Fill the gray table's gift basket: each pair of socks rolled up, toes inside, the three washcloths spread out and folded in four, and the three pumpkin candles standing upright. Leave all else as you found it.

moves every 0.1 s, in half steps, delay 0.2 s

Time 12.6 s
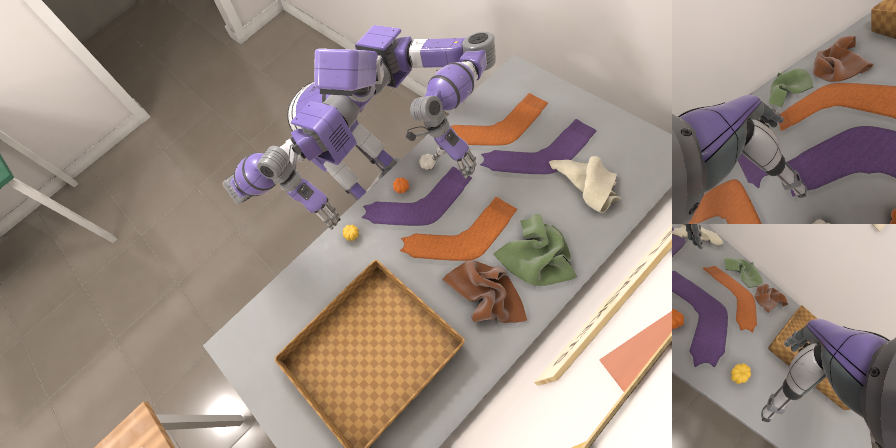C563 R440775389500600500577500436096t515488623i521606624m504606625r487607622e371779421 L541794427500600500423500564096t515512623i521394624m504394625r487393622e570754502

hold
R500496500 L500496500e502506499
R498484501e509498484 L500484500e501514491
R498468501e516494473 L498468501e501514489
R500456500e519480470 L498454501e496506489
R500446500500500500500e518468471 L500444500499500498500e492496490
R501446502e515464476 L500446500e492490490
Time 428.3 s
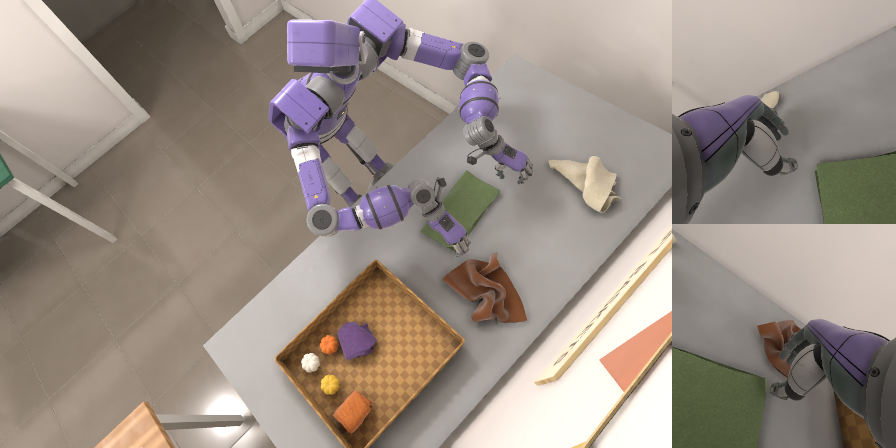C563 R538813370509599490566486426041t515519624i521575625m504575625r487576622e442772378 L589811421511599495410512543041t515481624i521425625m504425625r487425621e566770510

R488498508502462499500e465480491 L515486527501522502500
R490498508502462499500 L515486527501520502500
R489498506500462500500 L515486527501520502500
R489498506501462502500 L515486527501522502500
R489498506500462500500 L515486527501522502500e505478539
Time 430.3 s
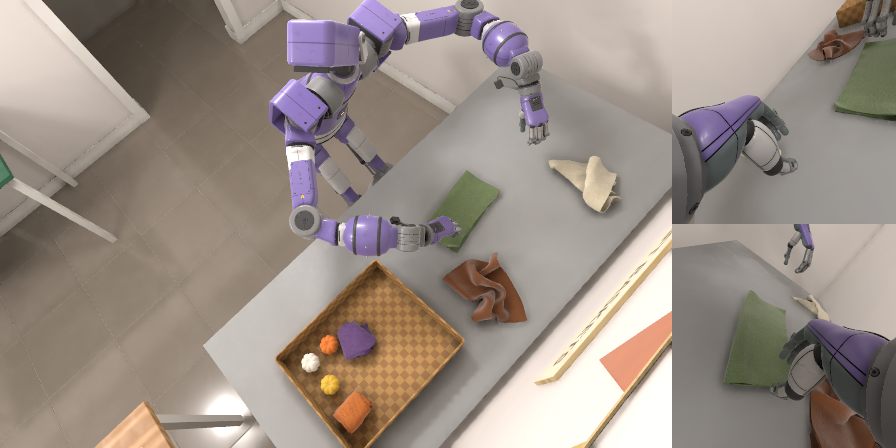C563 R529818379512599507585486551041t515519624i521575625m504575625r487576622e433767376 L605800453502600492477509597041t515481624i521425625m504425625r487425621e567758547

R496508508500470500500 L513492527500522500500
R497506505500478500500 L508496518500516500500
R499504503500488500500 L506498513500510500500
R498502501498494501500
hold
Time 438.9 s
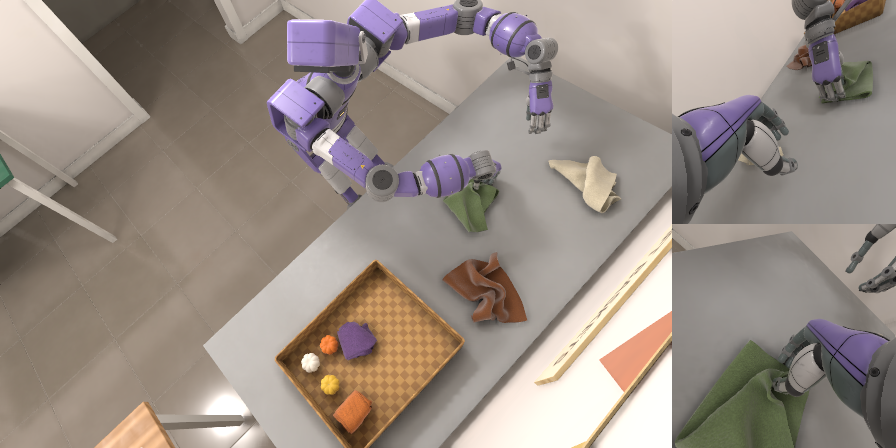C563 R567823426489599487563516576027t515526624i521568625m504568625r487568622e487766400 L609799461500600491500509600041t515481624i521425625m504425625r487425621e566758548

hold
R500500500
hold
R498500501502500499500
R491500505507500496500
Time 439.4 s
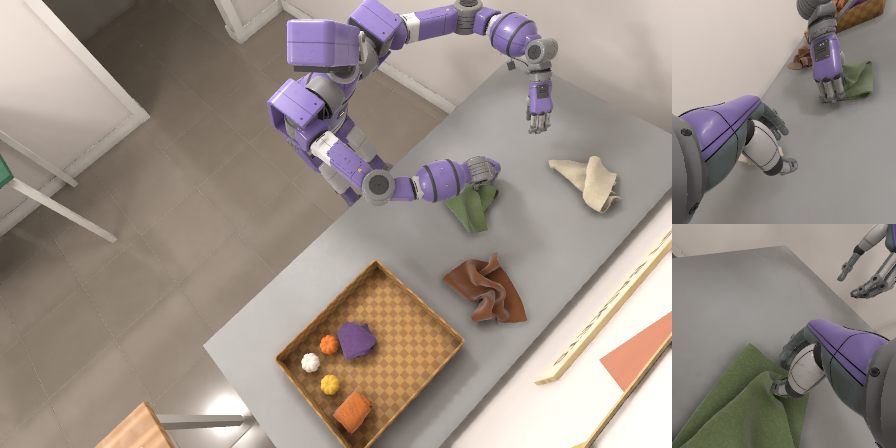C563 R567823427495600494564508577036t514522624i521572625m504572625r487573622e484767398 L609799461500600491500509600041t515481624i521425625m504425625r487425621e566758548

R485500511512500492500
R482500517511502490500 L500500500
R484500520508502493500
R486500522506500494500
R488500521507500496500
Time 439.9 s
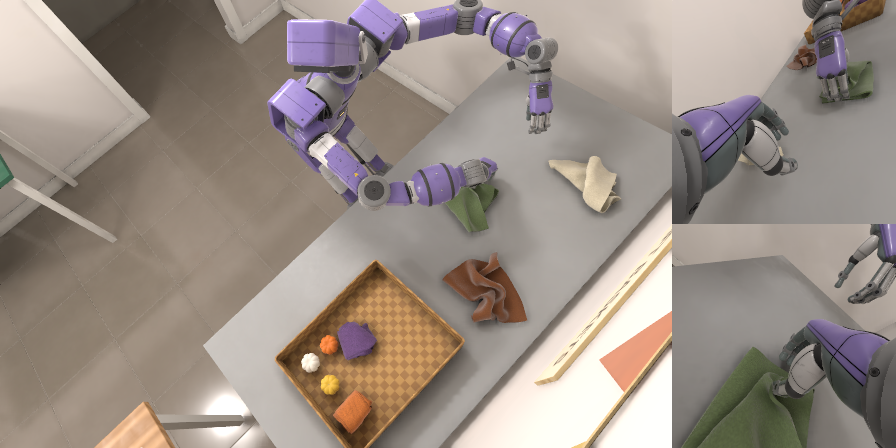C563 R565823429500600500564500577036t514521624i521572625m504572625r487573622e480770395 L609799461500600491500509600041t515481624i521425625m504425625r487425621e566758548

R490500520507500496500
R491500522505500496500
R491500524
R491502524504500499500
R493500523503500497500
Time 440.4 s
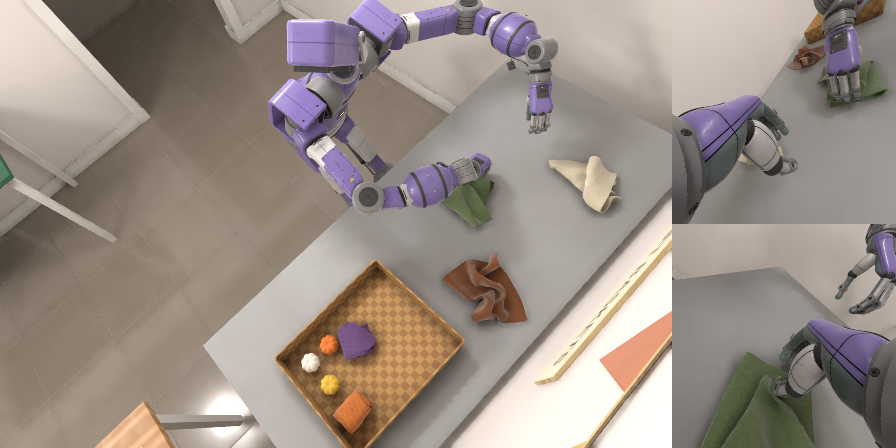C563 R562823434504600505564493576036t514521624i521572625m504572625r487573622e476773393 L609799461500600491500509600041t515481624i521425625m504425625r487425621e566758548

R493500523503500497500
R496500514t501500500
hold
hold
hold
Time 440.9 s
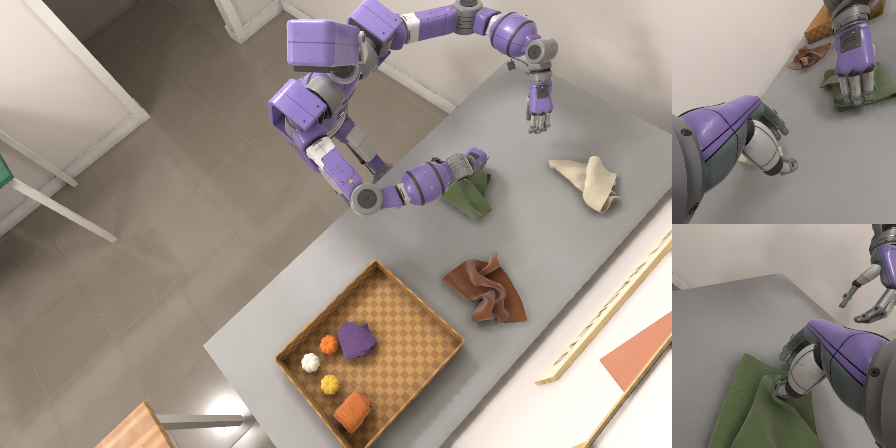C563 R560823440506600507564491576036t515521624i521572625m504572625r487573622e474774393 L609799461500600491500509600041t515481624i521425625m504425625r487425621e566758548

R500494500 L497500499
R500486500 L495502497
R501474497 L492504494
R501464497 L489504493
R503456497e503472491 L486504490500502500500
R504454492500504500500 L481504487500504500500
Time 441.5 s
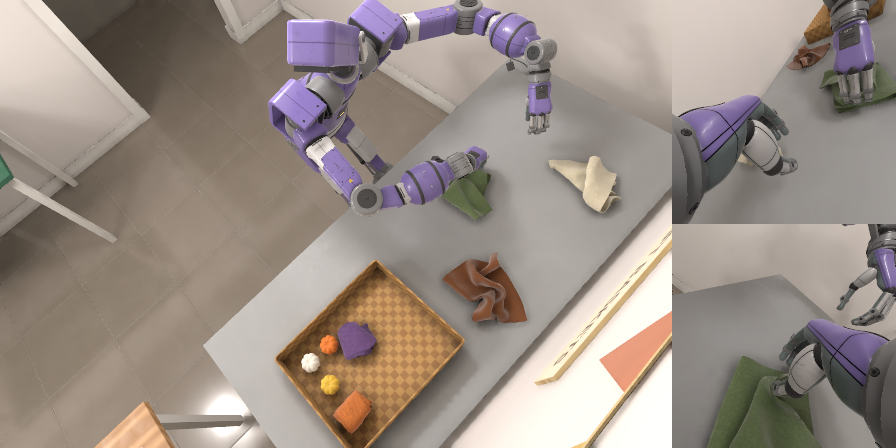C563 R560820440506600507564491576036t515521624i521572625m504572625r487573622e475772392 L608799461500600491500509600041t515481624i521425625m504425625r487425621e566758548

R506462485499510503500 L478506484500508500500
R505474477499516503500 L478508484500514500500
R506486468497524503500 L477510482500520500500
R506496462497530505500 L475510481500524500500
R507500459497532505500 L471510478500528500500
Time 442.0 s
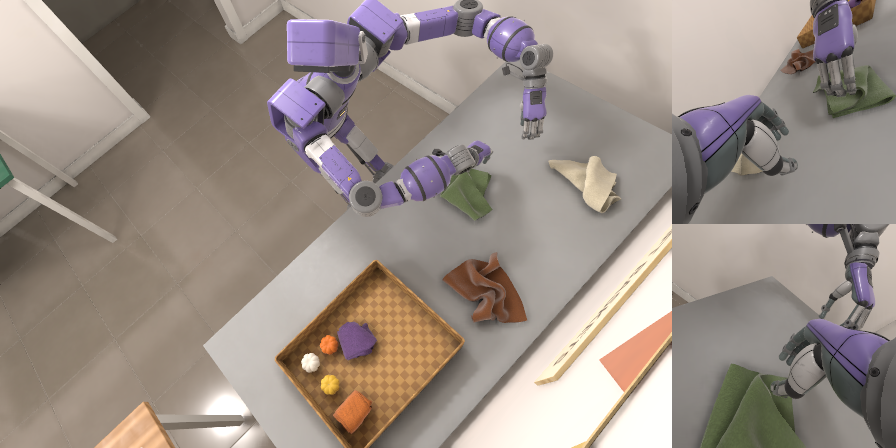C563 R561811437506600506569492572036t515521624i521572625m504572625r487573622e475767390 L603800458500600491506509599041t515481624i521425625m504425625r487425621e567759546

R509502459497532505500 L474510479502528499500e506502473
R509504457496534506500 L472512480502528499500e507502470
R509504457496534506500 L475510481500526500500e507504470
R509506457497532503500 L475512483501524502500
R509508459497532503500 L477510482501522502500
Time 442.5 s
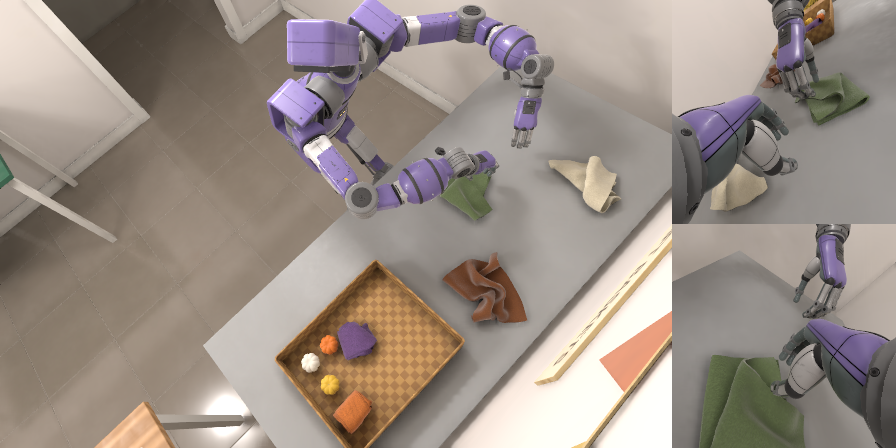C563 R563811426502600503587497550036t515521624i521572625m504572625r487573622e473764387 L596803452498600492529508595041t515481624i521425625m504425625r487425621e568761540

R509512459497534505500 L480510486500518500500
R507512459497534505500e502492499 L481510487500516500500
R507514459497532505500e502492499 L484510491500514500500
R507514459499532504500 L484508491500512500500
R507518459499534504500 L485508492500510500500
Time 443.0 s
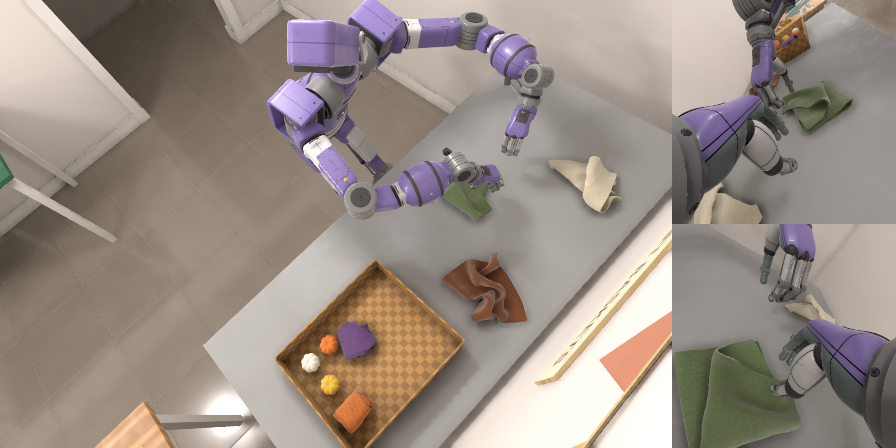C563 R565813416498600501598502522036t515521624i521572625m504572625r487573622e472763386 L590806448496600493546508588041t515481624i521425625m504425625r487425621e568763534

R508516461499534504500 L484508491500510500500
R509514465499530504500 L487508492500510500500
R507512470499524504500 L489506493500508500500
R503508478499518503500 L494504496500506500500
R501506485499512503500 L494504496
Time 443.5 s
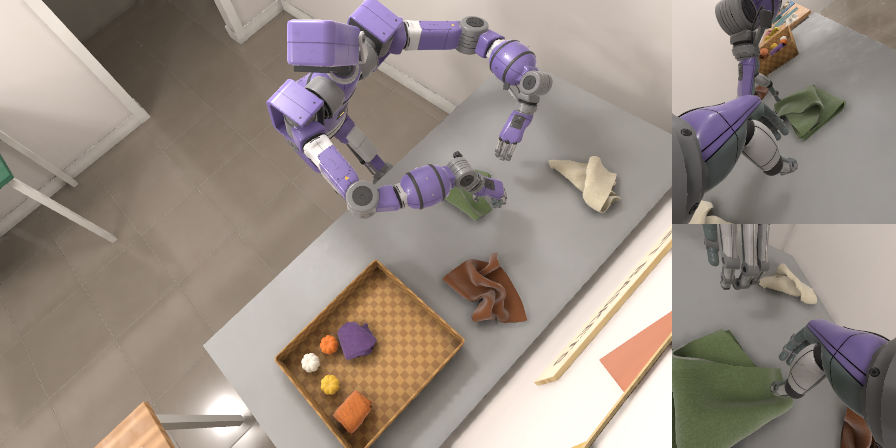C563 R567817405494600502600506493036t515521624i521572625m504572625r487573622e473763387 L586808446495600493555508583041t515481624i521425625m504425625r487425621e568764531

R502502493498506501500 L497502497500502500500
hold
R500500500500500500500
hold
R500500500
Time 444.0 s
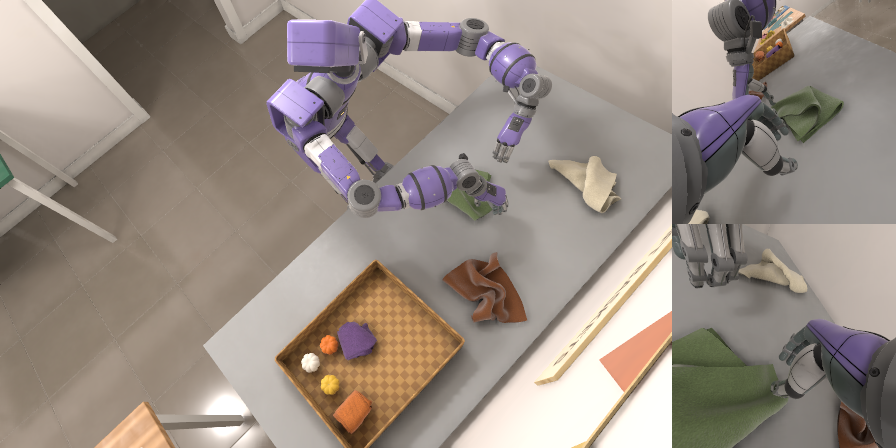C563 R568818402492600501598508483036t515521624i521572625m504572625r487573622e474763388 L585809445495600493557508582041t515481624i521425625m504425625r487425621e568765530

R500502500
R503510501501500502500
R506520500499500504500t500501500
R506526500500500506500
R506528500501500508500r500499500
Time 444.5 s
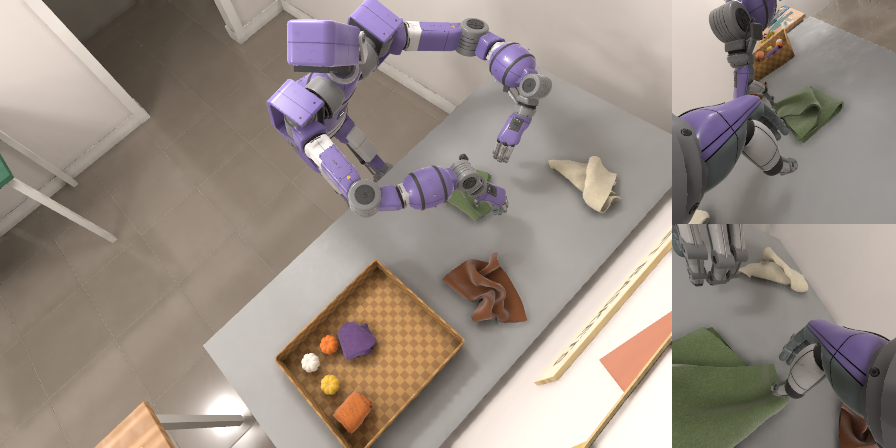C563 R568819402491600502598509483036t515521624i521572625m504572625r487573622e475763388 L585809445495600493557508582041t515481624i521425625m504425625r487425621e568765530

R506528500503500508500i500499500m500499500
R506526500502500506500t500502500i500498500m500497500r500497500
R504518501t500504500i500499500m500499500
R503508501t500510498i500496499m500498499r500495500
R500504500497500499500t500503500i500496500m500497500r500497500
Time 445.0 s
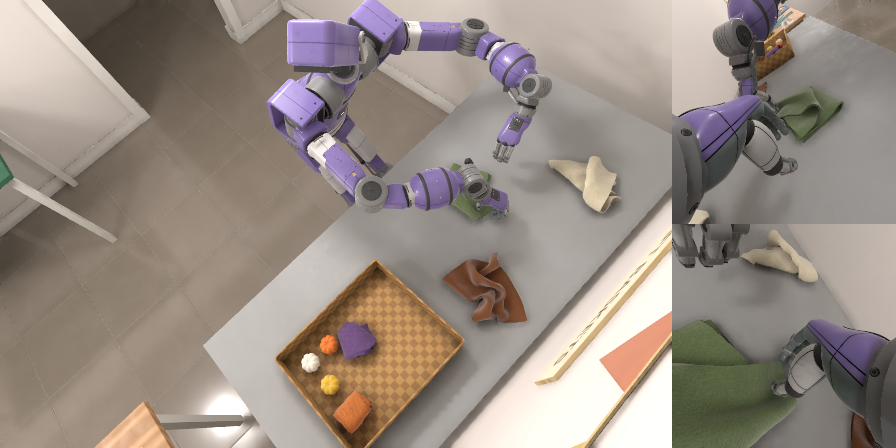C563 R570826402485599503597515483033t515523624i521571625m504570625r487571622e479766392 L585809445495600493557508582041t515481624i521425625m504425625r487425621e568765530

R497504499t500505499i500498500m500498500r500496500
R497504499499500498500t501511497i500495499m500496499r500497500
Rt502520494i499490497m500493498r500497500
R498502501501500502500r500498500
R498502501501500504500i500494499m500495499r500497500
